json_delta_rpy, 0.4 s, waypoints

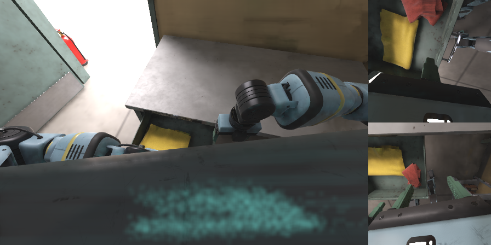R 311 -185 923, 1 -1 -100, -14 -99 1, 85. L 250 85 835, 13 -5 -99, -93 33 -14, 0. Base. Camera 131 -8 1380, 49 -5 -87, -11 -99 0

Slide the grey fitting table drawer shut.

{"right": {"position": {"x": 38.5, "y": -73.9, "z": 16.9}, "rotation": {"roll": -0.2, "pitch": 0.1, "yaw": 6.8}, "grip": 0.74}, "left": {"position": {"x": -81.4, "y": 12.6, "z": -28.3}, "rotation": {"roll": 0.0, "pitch": -0.5, "yaw": 0.0}}, "base": {"forward": 0.0, "left": -0.2, "turn_left": 0.0}}
